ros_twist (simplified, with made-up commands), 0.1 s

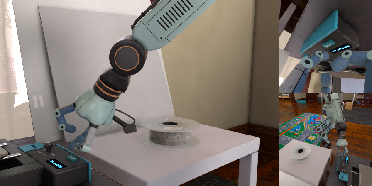R 240 748 88, 20 53 -82, -80 57 17, 10, tips 0 0 147, 17 10 108, -17 10 109. Camera -419 595 304, 99 0 -14, 0 -100 0

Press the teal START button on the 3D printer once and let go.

twist: {linear: {x: -0.001, y: 0.006, z: -0.026}, angular: {x: 0.00, y: 0.00, z: 0.00}}
gripper: {position: 0.010}
thumb: {thumb_x: 0.000, thumb_y: 0.000, thumb_z: 0.000}
index: {index_x: 0.000, index_y: 0.000, index_z: 0.000}
middle: {middle_x: 0.000, middle_y: 0.000, middle_z: 0.000}
